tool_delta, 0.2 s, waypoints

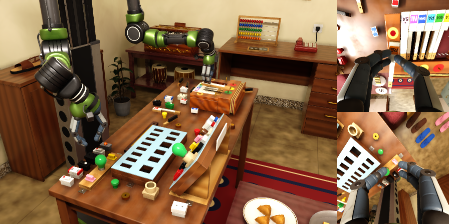R -246 491 782, 0 100 0, -87 0 -49, 24, tips 0 -21 145, 12 20 147, -12 20 147. L 207 538 1426, 0 100 -1, 52 1 85, 6, tips 0 11 146, 12 -12 146, -12 -11 147. Base. Camera 1511, 0 45 89, 100 0 0

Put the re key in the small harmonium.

R500500500500500500501t500500500i500500500m500500500 L531561499499501494494t500491496i500505498m500507497 B500500500
